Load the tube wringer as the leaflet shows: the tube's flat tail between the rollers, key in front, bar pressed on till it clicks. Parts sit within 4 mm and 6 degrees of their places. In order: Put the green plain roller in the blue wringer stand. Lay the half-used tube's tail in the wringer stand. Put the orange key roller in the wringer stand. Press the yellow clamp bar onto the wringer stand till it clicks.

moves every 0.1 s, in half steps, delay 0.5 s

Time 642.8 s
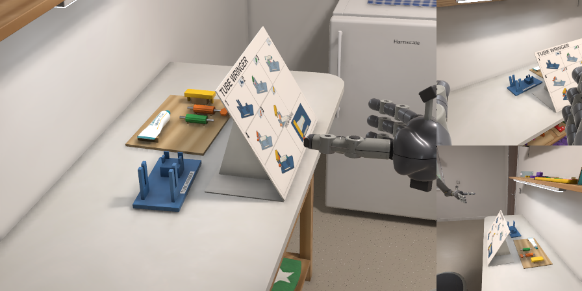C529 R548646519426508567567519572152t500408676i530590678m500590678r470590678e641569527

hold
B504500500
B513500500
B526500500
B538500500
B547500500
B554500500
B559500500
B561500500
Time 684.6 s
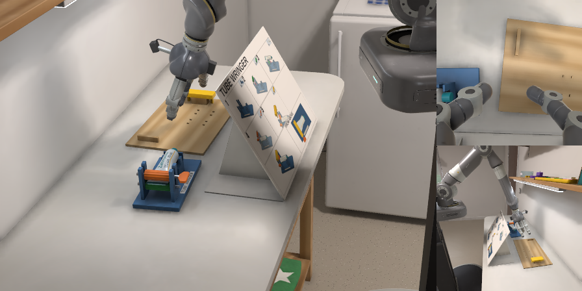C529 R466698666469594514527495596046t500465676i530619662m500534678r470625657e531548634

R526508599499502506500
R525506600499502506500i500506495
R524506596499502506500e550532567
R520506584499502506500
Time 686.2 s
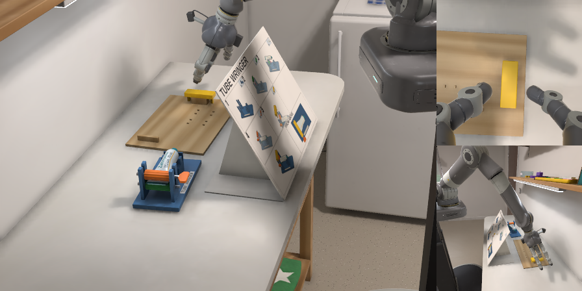C529 R480704730460591513532501595046t500465676i530624657m500534678r470625657e557565681

R494542502t500500501m500502500r500501499
R494536502t500499501i500504496m500504501r500503497
R496526501i500505496r500503497
R499520498r500505496
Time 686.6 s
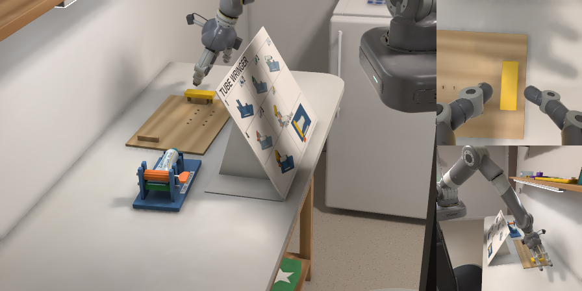C529 R479707730460591513532500595039t500467675i530625657m500529677r470624657e556568682

R498510501r500503497
Ri500501499
Rr500505496
Rr500503497
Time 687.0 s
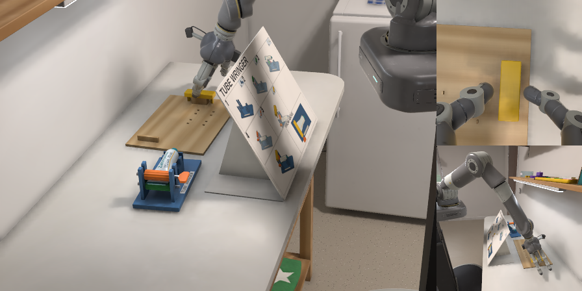C529 R478716731460591513532500595039t500467676i530620661m500530678r470621661e554575685

Rt500505500m500496500r500505495
R502500499502500499500t500512500m500488500
R502502499t500505500m500496500
Rt500507498i500498502m500490497r500504496
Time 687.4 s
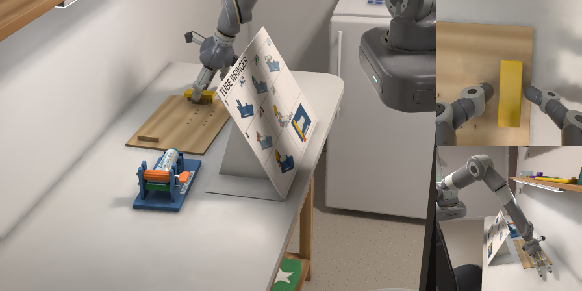C529 R477719731460591513532500595040t500467676i530625657m500531678r470620662e553578686

R500502500t500514495i500495504m500479492r500501499
Rt500523491i500493506m500467485r500498502
Rt500523490i500493506m500466484r500495504
Rt500523490i500492506r500494504
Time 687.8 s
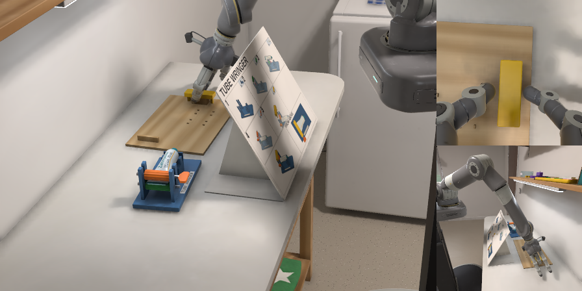C529 R477719731460591514532500595032t500471676i530625657m500527678r470619662e553578686

Ri500492506r500494504
R500498500t500522491i500492506r500495504
R500486500i500492505r500493505
R499474496
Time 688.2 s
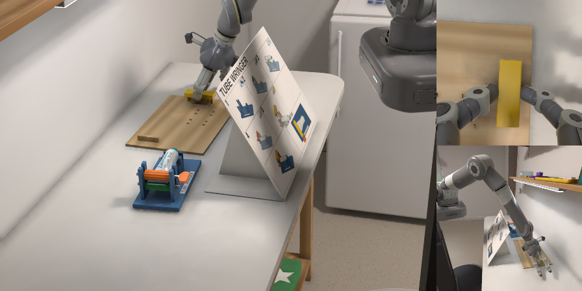C529 R477719731460591514532500595024t500475676i530620661m500523677r470617664e553578686

R495470474i500497502m500466484r500498501
R491474449500498500500i500496502r500502499
R485476428
R480478416500498500500
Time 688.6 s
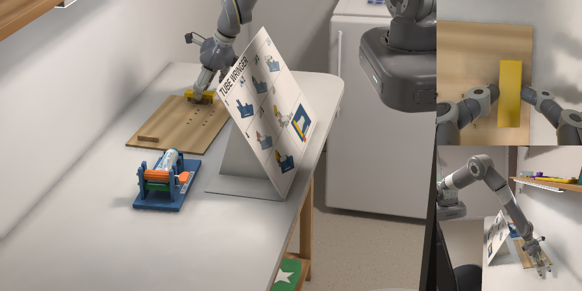C529 R477719731460591514532500595023t500476675i530612668m500523677r470610669e552578686

R477480406499498498500i500497502
R476480404499498498500i500496502
R475480403499498498500
R475482403499496498500i500499500
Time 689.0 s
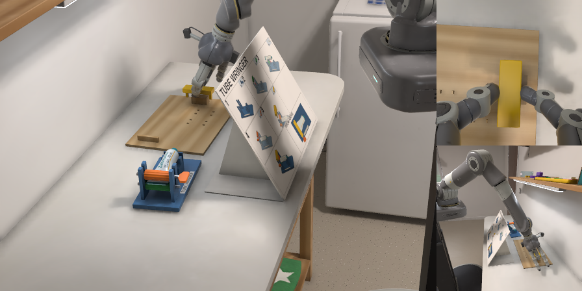C529 R476714725460591513531500595023t500476675i530606671m500523677r470604673e552571682

R475482403i500499500
R475482403i500498500
R475482403500498497500
R475482403i500497501
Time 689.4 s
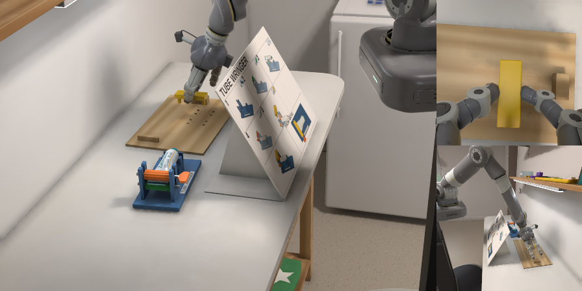C529 R472709705460591513530500595023t500476675i530601674m500523677r470606671e546563672

R475482400500498500500
R478484400500496500500
R480484404
R479482402500498500500
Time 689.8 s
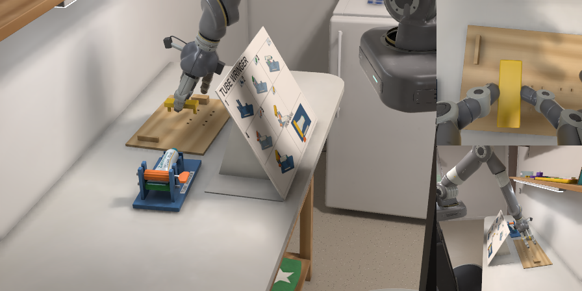C529 R466705683460591512528500596023t500476675i530597675m500523677r470606671e539556659

R482484402500496500500
R485486400
R487486399500498500500
R490486399501498502500
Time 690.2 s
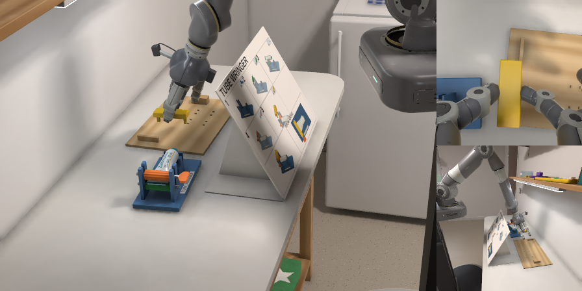C529 R461701661461591511526499596023t500476675i530595676m500523677r470606671e533550642

R494488401501496502500
R497492406
R499496417500498500500
R503500429
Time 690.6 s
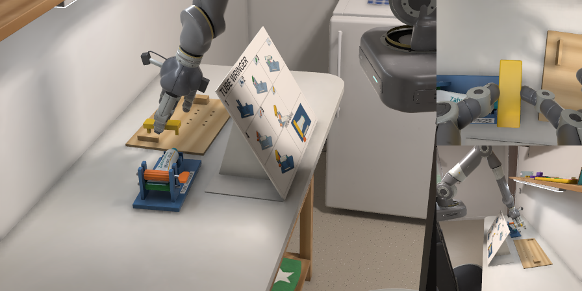C529 R458697639460591510524500597023t500476675i530595676m500523677r470606671e529546624

R505504451500498500500
R505506471
R505504483
R503502490
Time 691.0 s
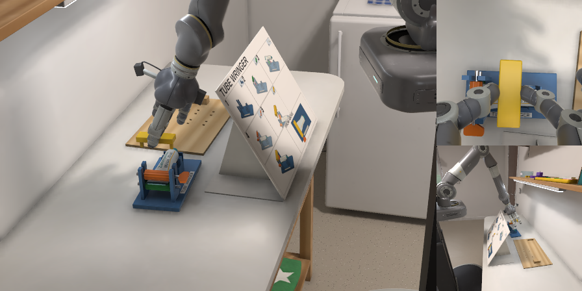C529 R456695617459591510523500597023t500476675i530595676m500523677r470606671e529544605

R501500494
hold
hold
hold
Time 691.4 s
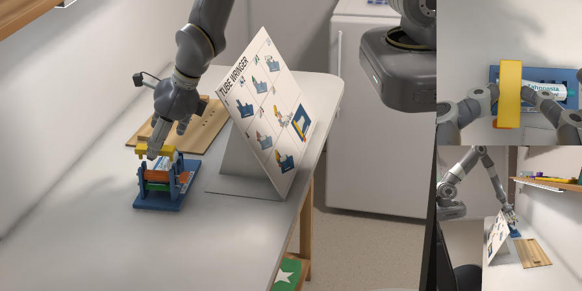C529 R457695605459591510522499598023t500476675i530595676m500523677r470606671e530545595

R500510500
R500518500503500500500
R500520500
R499518498
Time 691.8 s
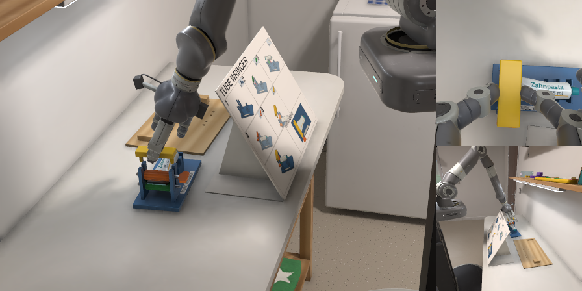C529 R457696603459591509521500598023t500476675i530595676m500523677r470606671e530545594

R500518500
R500520500
R500518500
R500518500
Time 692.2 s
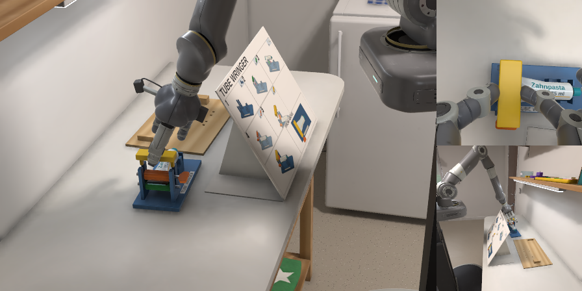C529 R457698603459591510521498598023t500476675i530595676m500523677r470606671e529546594

R502520499
R502524499
R500524500
R501522502
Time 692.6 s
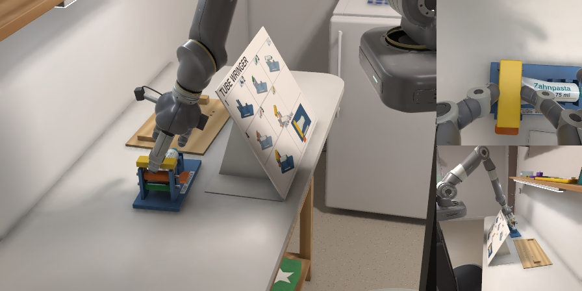C529 R457703604459591511521498598023t500476675i530595676m500523677r470606671e526549595

R501512502
R501504502
R500498500
R500492500
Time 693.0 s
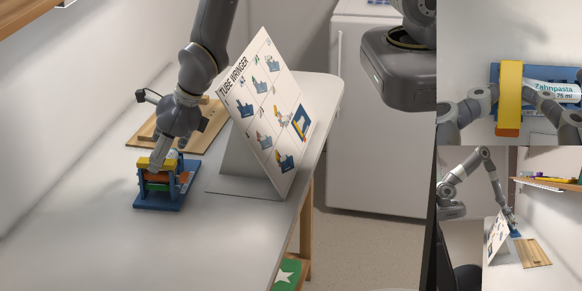C529 R457704603458590511521498598023t500477674i530595676m500523676r470606671e524550597

R500492500
R500492500
hold
hold
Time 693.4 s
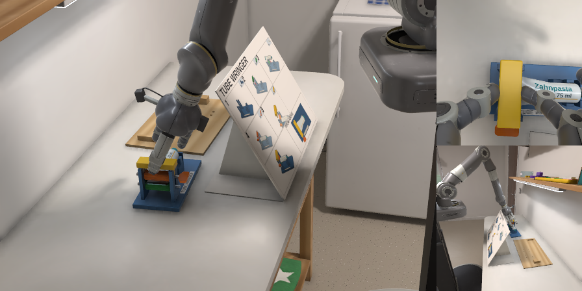C529 R457703603459590510521498598023t500477675i530595676m500523677r470606671e525550597

R500496500t500512496m500482494r500501499
R500498500t500500499m500499500r500501500
Rt500498500m500501500
Rt500497500m500502500r500501499
Rt500497500m500503500
R502498499t500491500i500509496m500508500r500505497
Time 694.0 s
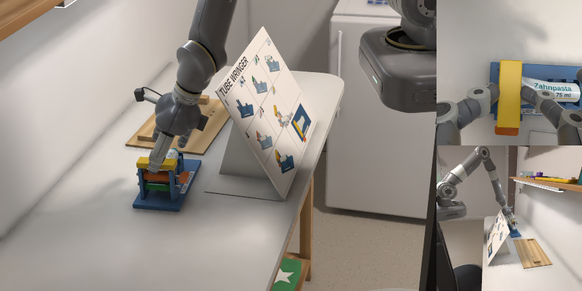C529 R457703604459591511521498598023t500476675i530595676m500523677r470606671e525550596

R500486500t500483500i500517491m500517500r500512492
R498470501t500484500i500517491r500512491
R497450502499500496500i500516489r500511491
R497434502t500494500i500514489m500504500r500509492
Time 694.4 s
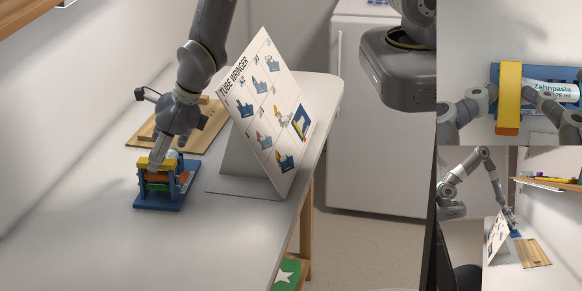C529 R457703604459590511521498598029t500473675i530595676m500526678r470606671e525550596

R500426497i500511491r500509492
R506430498501500502500i500508494r500508493
R506442501r500506494
R503460500
